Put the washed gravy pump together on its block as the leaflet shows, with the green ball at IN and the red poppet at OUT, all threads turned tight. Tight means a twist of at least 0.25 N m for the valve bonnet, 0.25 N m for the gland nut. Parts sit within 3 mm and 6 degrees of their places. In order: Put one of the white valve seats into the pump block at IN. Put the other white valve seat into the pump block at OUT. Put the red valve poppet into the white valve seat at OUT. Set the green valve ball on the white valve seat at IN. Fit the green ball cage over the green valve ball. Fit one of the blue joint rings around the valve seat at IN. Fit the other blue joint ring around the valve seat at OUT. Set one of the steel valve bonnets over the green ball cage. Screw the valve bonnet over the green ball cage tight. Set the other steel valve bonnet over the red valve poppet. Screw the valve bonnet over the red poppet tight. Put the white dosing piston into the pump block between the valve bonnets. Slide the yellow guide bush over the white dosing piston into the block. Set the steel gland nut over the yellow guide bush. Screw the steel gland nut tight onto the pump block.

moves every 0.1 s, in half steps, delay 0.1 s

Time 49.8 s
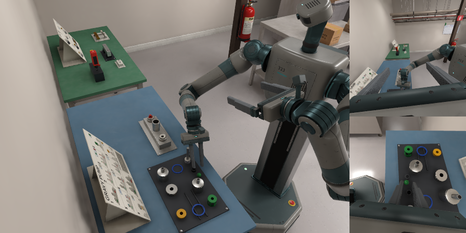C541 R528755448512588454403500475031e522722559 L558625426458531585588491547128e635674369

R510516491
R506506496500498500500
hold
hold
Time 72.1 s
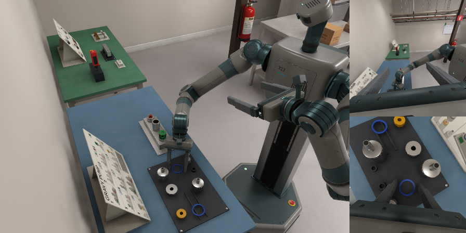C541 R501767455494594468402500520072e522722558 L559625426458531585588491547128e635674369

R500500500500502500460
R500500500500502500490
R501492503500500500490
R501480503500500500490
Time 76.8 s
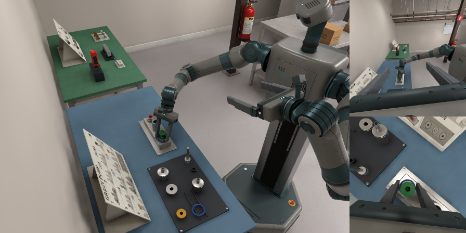C541 R480757500482594472416500554069e523709597 L558625426458531585588491547128e635674369

hold
R504496499
R504482499
R503458499
R501424498
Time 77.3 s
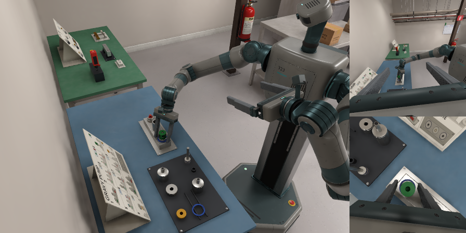C541 R481756500482594472416500554069e523708597 L558625426458531585588491547128e635674369

R504402495
R511400481497496501500
R521410459497492501500
R535432430495486502500
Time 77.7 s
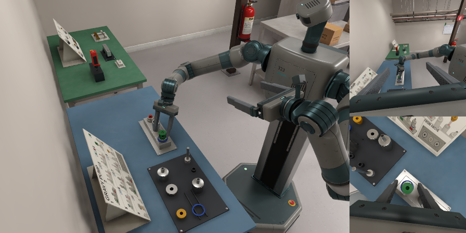C541 R481741498482594471415500553069e518703594 L558625426458531585588491547128e635674369

R546450404492482504500e478522410
R555464386490480505500
R555468377490478505500
R558470376490478505500
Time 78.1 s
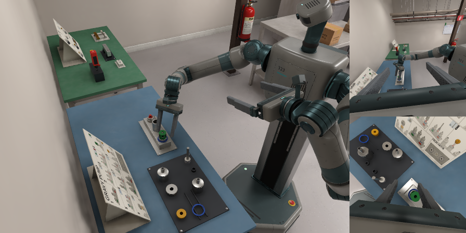C541 R488733482483592465410500544069e515707579 L558625426458531585588491547128e635674369

R558472376488478504500
R558480376488478504500
R557490378488478504500
R556504382488478504500
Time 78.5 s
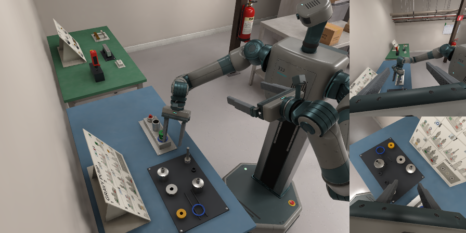C541 R496729463486590459406500533069e513709566 L558625426458531585588491547128e635674369

R555518384488480504500
R554532387489480502500e526536418
R553544389489480502500
R554556392489480502500
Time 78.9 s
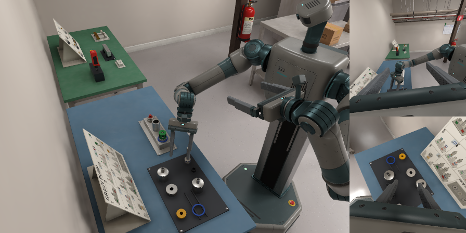C541 R506733441490587451402500520069e517715547 L558625426458531585588491547128e635674369

R554562392487480502500
R552564393487480502500
R551564395487482502503
R550562399489482501500
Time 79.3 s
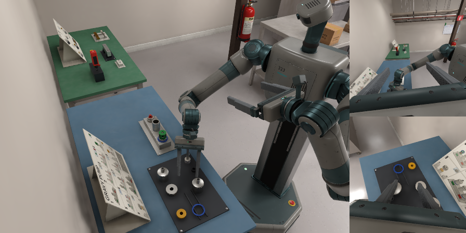C541 R515743422496583444400500508069e523721536 L559625426458531585588491547128e635674369

R547558406489484501500
R540550421491486501500
R531540436491488501500
R521528457
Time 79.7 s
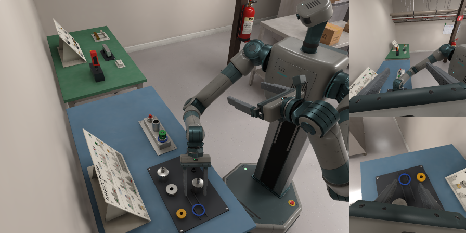C541 R522752407501580440400500499072e528724528 L559625426458531585588491547128e635674369

R514516473496494501500
R508508488
hold
hold
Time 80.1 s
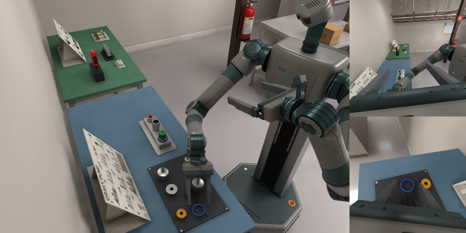C541 R525757401503579438400500495072e530725525 L559625426458531585588491547128e635674369

hold
hold
R500508494
R500518487
R503532480
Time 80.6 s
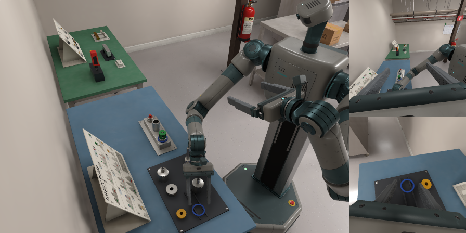C541 R525758400503579438400500495072e531726524 L559625426458531585588491547128e635674369

R503538480
R503534486
R500524494
R500512500
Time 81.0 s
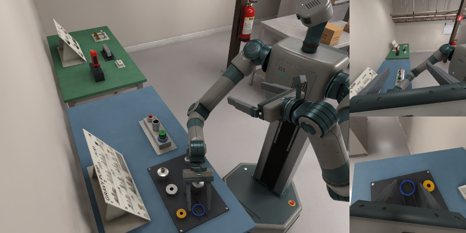C541 R525763397503579438400500495072e532727522 L559625426458531585588491547128e635674369

hold
hold
hold
R501498503500500500460
R499498502500500500460
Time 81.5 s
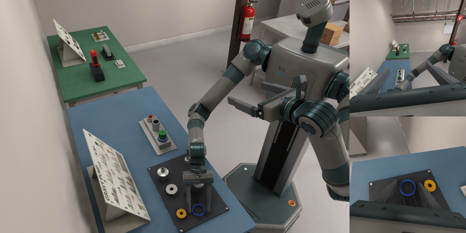C541 R525765397503579438400500495072e533727522 L559625426458531585588491547128e635674369

R499498502500500500460
R499498502500502500490
R501486503500502500490
R502468501500500500490e499494491
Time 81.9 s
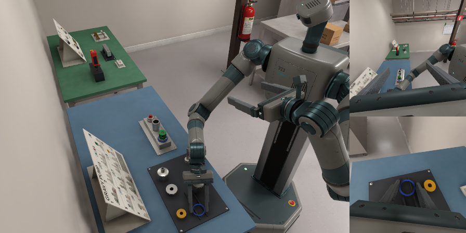C541 R525765397503579438400500495057e533727522 L559625426458531585588491547128e635674369

R501440504500500500500
R496418511500502500500
R486412533500506500500
R475424561500510500500
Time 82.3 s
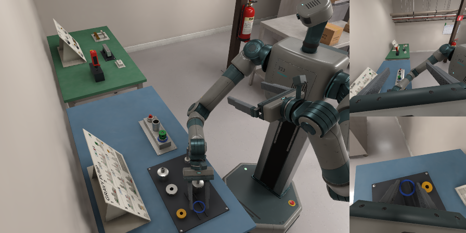C541 R525757397502579438400500496057e532725521 L559625426458531585588491547128e635674369

R463442589500516500500
R453460611500520500500
R447470621501522498500
R443474626501522498500
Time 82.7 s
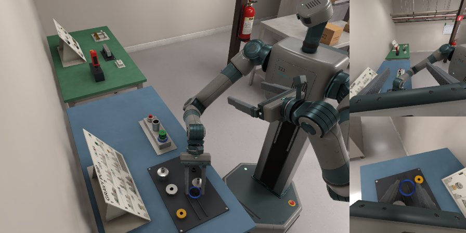C541 R519746410497578438400499504057e526724531 L559625426458531585588491547128e635674369

R443474626501522498500e485500605
R443476626500524500500
R443476626500524500500
R443476626500524500500
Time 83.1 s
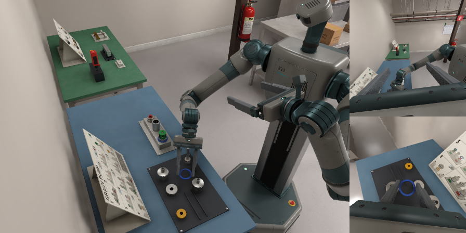C541 R508741434488578439402500519057e523723555 L558625426458531585588491547128e635674369

R445476629502522501500
R445476629502524501500
R445478629500524500500
R445482627500524500500
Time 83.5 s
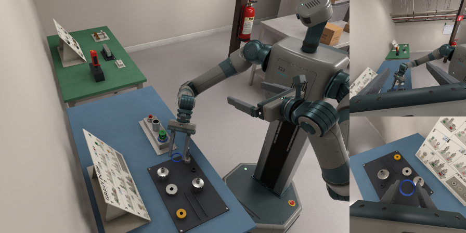C541 R500738453481578441405500531057e522720570 L558625426458531585588491547128e635674369

R445486627500524500500
R445488627502524501500
R445492629502524501500
R445494629502524501500
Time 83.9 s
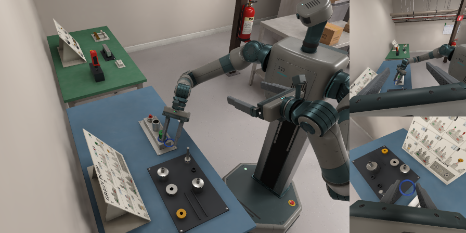C541 R489735478472578445411500546057e524712595 L558625426458531585588491547128e635674369

R445496629500524500500
R445498629500524500500
R445498629500524500500
R445498629500524500500e536432593
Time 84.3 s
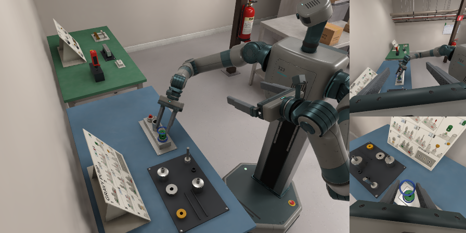C541 R479735500464579449419501558057e530701615 L558625426458531585588491547128e635674369

R445496629502524501500e536432585
R447498630502524501500e541438578
R448500626502524501500e543458564
R450508618502522501500
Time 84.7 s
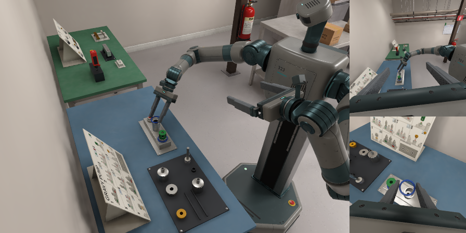C541 R470735519459579454426501567057e535692626 L558625426458531585588491547128e635674369

R458518602502518501500
R468528580502514501500
R482534553502510501500
R491532526
